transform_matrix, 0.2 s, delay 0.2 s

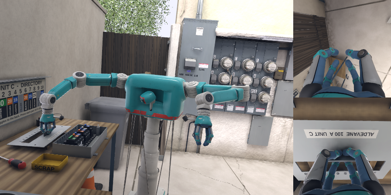R 520 -529 50, 0 -2 -100, 88 -47 1, 4, tips 0 -10 121, 11 0 122, 0 8 122, -8 0 122. L 503 390 185, 42 10 -90, -45 -84 -30, 27, tips 0 21 123, 21 0 123, 0 -20 123, -21 0 123. Base. Camera 1395 398 521, -93 -32 -17, -33 94 9
right matrix: 0.469 0.883 0.004 0.520 0.883 -0.469 -0.016 -0.529 -0.013 0.011 -1.000 0.050; gripper: 0.004; thumb: 0.000 -0.010 0.121; index: 0.011 0.000 0.122; middle: 0.000 0.008 0.122; ring: -0.008 0.000 0.122
left matrix: 0.792 -0.446 0.418 0.503 -0.527 -0.844 0.098 0.390 0.309 -0.298 -0.903 0.185; gripper: 0.027; thumb: 0.000 0.021 0.123; index: 0.021 0.000 0.123; middle: 0.000 -0.020 0.123; ring: -0.021 0.000 0.123
base: 0.000 0.000 0.000

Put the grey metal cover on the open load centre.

right matrix: 0.476 0.879 0.010 0.503 0.879 -0.476 -0.022 -0.468 -0.014 0.020 -1.000 0.110; gripper: 0.000; thumb: 0.000 0.018 0.098; index: -0.028 0.000 0.082; middle: 0.000 -0.031 0.080; ring: 0.030 0.000 0.081
left matrix: 0.792 -0.445 0.419 0.502 -0.527 -0.845 0.097 0.391 0.310 -0.298 -0.903 0.185; gripper: 0.028
